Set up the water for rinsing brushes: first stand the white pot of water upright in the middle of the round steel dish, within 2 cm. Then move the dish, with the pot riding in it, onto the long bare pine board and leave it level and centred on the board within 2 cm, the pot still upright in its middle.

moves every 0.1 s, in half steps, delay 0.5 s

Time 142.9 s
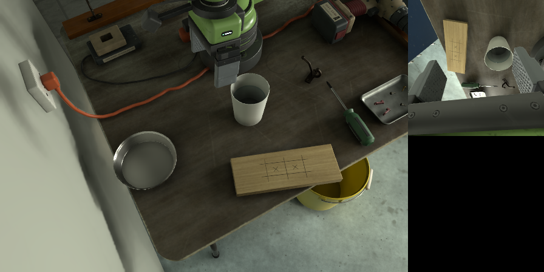C561 R493621353493598483459513590094

hold
R505506504499500503500
R513514511498500505500
R527530522498500513500
R540548533494500523500
R549560540492498532500
R551564541490498537500
R548562538489498538500
R544562535489498538500
R543562534489498538500
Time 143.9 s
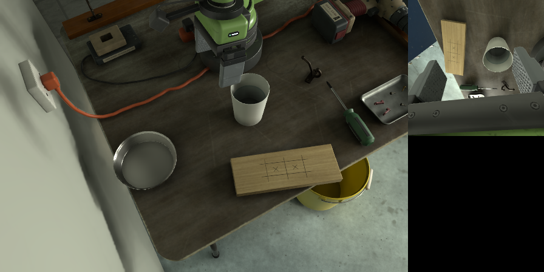C561 R497625356486597482458511590094

R543564534489500540500
R543568534489500538500
R544572535488500536500
R539566531489498531500
R532554526493500522500
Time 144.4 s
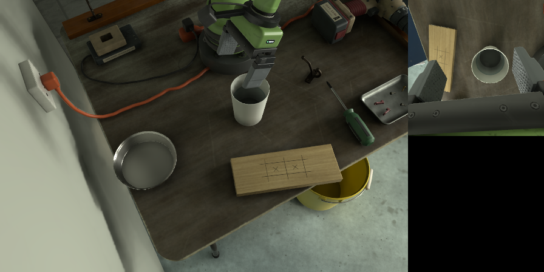C561 R507638364461588474454505589094

R520536516495500512500
hold
R505508504
hold
hold
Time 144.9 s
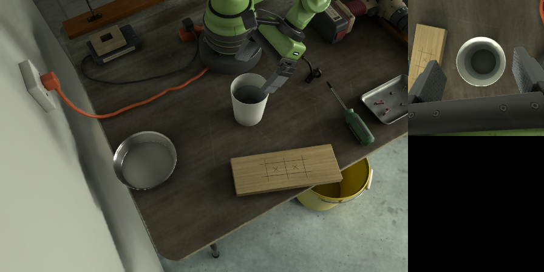C561 R515652371440573467452500588094

hold
R495510498
R490522494
R484538491
R479550491
R476554490
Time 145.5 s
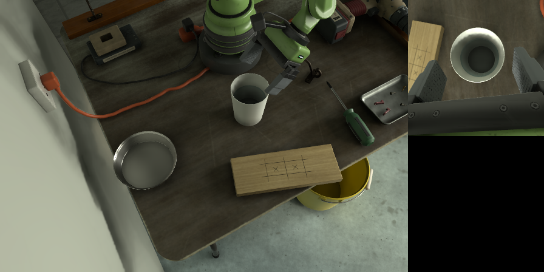C561 R517654372439572467453500588094

R479554491502500499500
R482544492
R487534493
R491520496
hold
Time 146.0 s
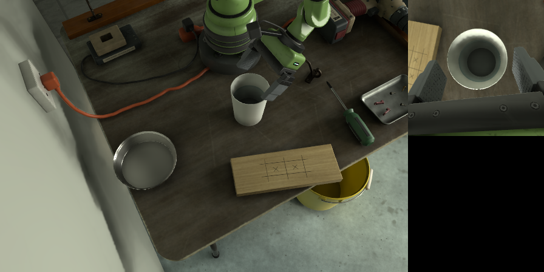C561 R514659371439572467453500588094

hold
hold
hold
R500500500500500500497
hold
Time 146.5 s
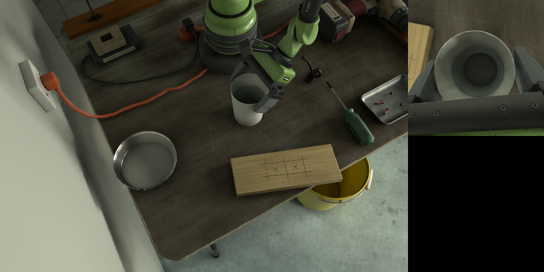C561 R511668369439572467453500588094

R500500500500500500497
hold
R500500500500500500497
hold
R500494500
R499480498
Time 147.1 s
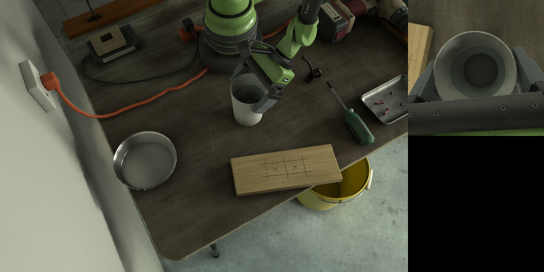C561 R510669369439572467453500588088

R490458494500498500500
R474436485
R450424475501496502500
R425426461499494503500
R405440449499492503500
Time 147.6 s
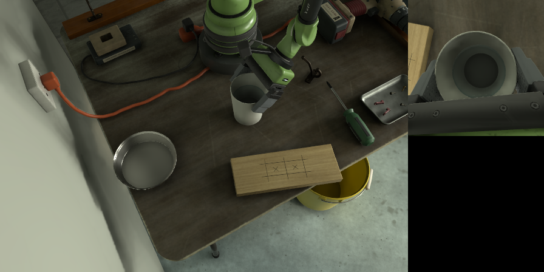C561 R510668369439572467453500588087

R392456442498490501500
R386470439498490501500
R383482438498490501500
R382490436498490501500
R380498437499490503500
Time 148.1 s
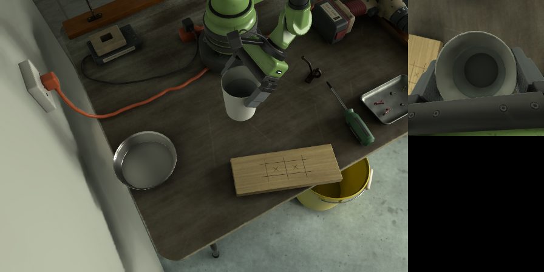C561 R504657365440572466451499587087

R380504437501490502500
R380510437501490502500
R385512437500492500500
R392516442498492501500
R408516452
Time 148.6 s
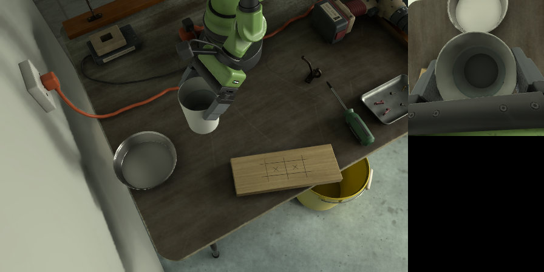C561 R481651352442572462445500584087

R431514464498496501500
R455508476
R479504486500498500500
hold
hold
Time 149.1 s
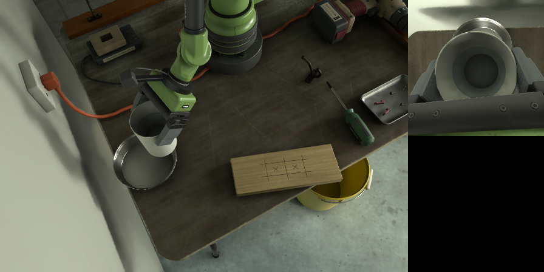C561 R455653338445572458439500580087

hold
R500512500
R500524500
R500542500
R500548500
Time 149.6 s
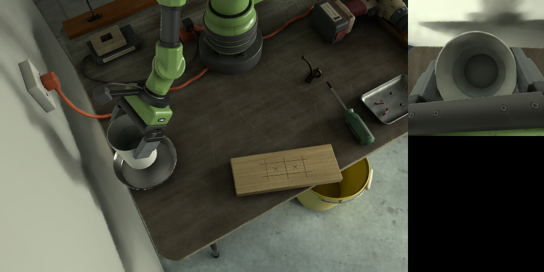C561 R447655334446572457438500579087

R500544500
R500532500
R501518502
hold
hold
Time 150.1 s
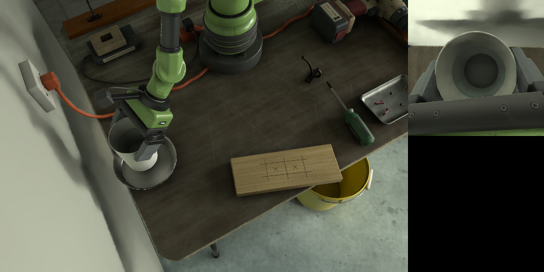C561 R447658334446572457438500579087

hold
hold
R500500500500500500507
hold
hold
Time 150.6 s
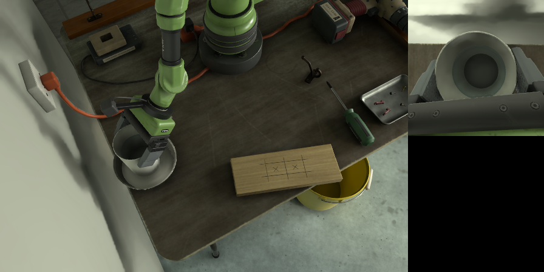C561 R447665334446572457438500579087

hold
R505498504
R516494512
R535484527501498502500
R558474544504496503500
